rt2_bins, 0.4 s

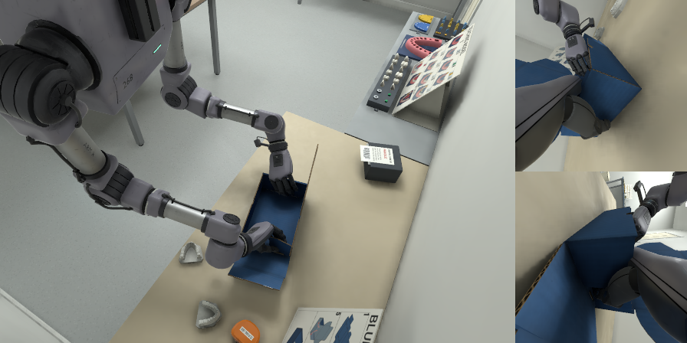R 428 -75 20, 69 8 -72, -5 100 7, 0, tips 13 40 123, 21 54 125, 5 52 126, -11 51 122, -29 53 109. L 406 138 23, 48 -10 -87, -5 99 -14, 10, tips 16 -34 124, 21 -58 125, 5 -60 124, -12 -61 123, -32 -64 110. Base. Camera 479 -512 944, -16 59 -79, 96 29 3

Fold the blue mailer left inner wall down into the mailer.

0 128 128 128 128 128 128 255 128 128 128 128 128 128 128 128 128 128 128 128 128 128 128 126 128 127 119 184 119 225 128 128 128 128 127 128 128 128 128 128 128 128 128 127 128 128 128 128
